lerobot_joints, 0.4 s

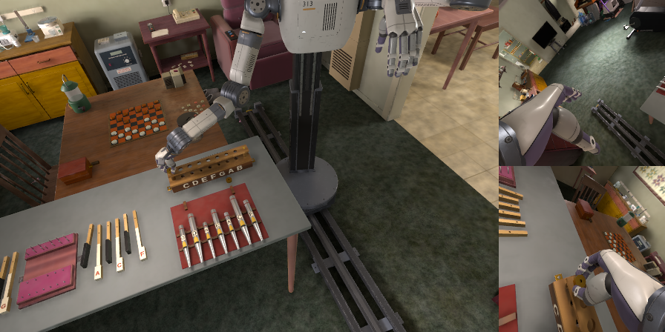R joints 25 19 35 62 -36 -83 78, 439 -647 912, 1 0 -100, -43 -90 0, 18, tips 16 31 124, 24 63 125, 6 65 125, -10 42 56, -22 42 51. L joints 105 30 -72 97 72 -98 63, 573 88 1416, 0 0 -100, -100 0 0, 96, tips 15 12 123, 21 -106 124, 4 -106 125, -13 -107 122, -28 -104 102. Torso joints 898. Base. Camera 1266 -223 1816, -67 -7 -74, 1 100 -10
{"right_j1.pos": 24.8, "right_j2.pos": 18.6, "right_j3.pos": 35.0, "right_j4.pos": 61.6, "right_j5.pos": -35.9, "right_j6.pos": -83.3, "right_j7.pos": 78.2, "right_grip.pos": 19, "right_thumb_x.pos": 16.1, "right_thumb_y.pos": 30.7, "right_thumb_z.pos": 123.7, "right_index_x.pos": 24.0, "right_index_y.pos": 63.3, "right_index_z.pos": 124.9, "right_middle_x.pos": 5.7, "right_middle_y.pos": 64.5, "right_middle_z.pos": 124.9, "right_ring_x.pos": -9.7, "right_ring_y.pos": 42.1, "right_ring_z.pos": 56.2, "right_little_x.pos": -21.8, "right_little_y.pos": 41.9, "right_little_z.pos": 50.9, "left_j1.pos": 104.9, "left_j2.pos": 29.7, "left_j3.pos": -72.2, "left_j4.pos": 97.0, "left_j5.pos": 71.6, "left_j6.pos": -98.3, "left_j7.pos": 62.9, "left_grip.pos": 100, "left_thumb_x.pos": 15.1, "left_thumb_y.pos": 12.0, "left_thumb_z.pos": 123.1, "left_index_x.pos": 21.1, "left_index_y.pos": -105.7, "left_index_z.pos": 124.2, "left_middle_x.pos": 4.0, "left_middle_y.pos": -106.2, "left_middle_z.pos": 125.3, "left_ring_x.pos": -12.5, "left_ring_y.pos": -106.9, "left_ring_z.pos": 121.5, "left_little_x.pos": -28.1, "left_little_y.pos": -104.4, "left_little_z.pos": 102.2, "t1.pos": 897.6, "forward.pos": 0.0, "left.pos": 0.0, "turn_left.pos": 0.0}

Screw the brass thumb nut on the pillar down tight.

{"right_j1.pos": 26.7, "right_j2.pos": 18.7, "right_j3.pos": 35.3, "right_j4.pos": 59.1, "right_j5.pos": -38.2, "right_j6.pos": -85.2, "right_j7.pos": 81.8, "right_grip.pos": 30, "right_thumb_x.pos": 16.2, "right_thumb_y.pos": 23.6, "right_thumb_z.pos": 124.0, "right_index_x.pos": 24.1, "right_index_y.pos": 70.3, "right_index_z.pos": 125.2, "right_middle_x.pos": 5.7, "right_middle_y.pos": 71.5, "right_middle_z.pos": 125.2, "right_ring_x.pos": -9.6, "right_ring_y.pos": 40.7, "right_ring_z.pos": 57.3, "right_little_x.pos": -21.4, "right_little_y.pos": 40.6, "right_little_z.pos": 51.9, "left_j1.pos": 105.0, "left_j2.pos": 29.8, "left_j3.pos": -72.1, "left_j4.pos": 97.2, "left_j5.pos": 71.7, "left_j6.pos": -98.4, "left_j7.pos": 63.0, "left_grip.pos": 100, "left_thumb_x.pos": 15.1, "left_thumb_y.pos": 12.0, "left_thumb_z.pos": 123.1, "left_index_x.pos": 21.1, "left_index_y.pos": -105.7, "left_index_z.pos": 124.2, "left_middle_x.pos": 4.0, "left_middle_y.pos": -106.2, "left_middle_z.pos": 125.3, "left_ring_x.pos": -12.5, "left_ring_y.pos": -106.9, "left_ring_z.pos": 121.5, "left_little_x.pos": -28.1, "left_little_y.pos": -104.4, "left_little_z.pos": 102.2, "t1.pos": 897.5, "forward.pos": 0.0, "left.pos": 0.0, "turn_left.pos": 0.0}
